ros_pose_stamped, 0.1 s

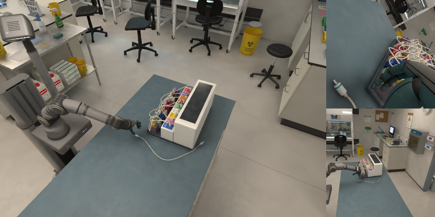R 557 233 949, 24 4 -97, -2 100 4, 40, tips 13 13 104, 20 66 105, 5 66 105. Base. Camera 1097 -364 1977, -34 60 -72, 87 48 -1
pose: {position: {x: 0.5574, y: 0.2330, z: 0.9488}, orientation: {x: -0.009, y: 0.993, z: 0.021, w: 0.120}}
gripper: {position: 0.0398}
thumb: {thumb_x: 0.0129, thumb_y: 0.0132, thumb_z: 0.1040}
index: {index_x: 0.0197, index_y: 0.0657, index_z: 0.1052}
middle: {middle_x: 0.0055, middle_y: 0.0657, middle_z: 0.1050}
base: {forward: 0.0000, left: 0.0000, turn_left: 0.000}

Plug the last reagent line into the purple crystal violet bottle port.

pose: {position: {x: 0.5377, y: 0.2436, z: 0.9231}, orientation: {x: -0.068, y: 0.992, z: 0.009, w: 0.104}}
gripper: {position: 0.0400}
thumb: {thumb_x: 0.0131, thumb_y: 0.0133, thumb_z: 0.1040}
index: {index_x: 0.0205, index_y: 0.0656, index_z: 0.1050}
middle: {middle_x: 0.0055, middle_y: 0.0659, middle_z: 0.1049}
base: {forward: 0.0001, left: -0.0002, turn_left: 0.000}
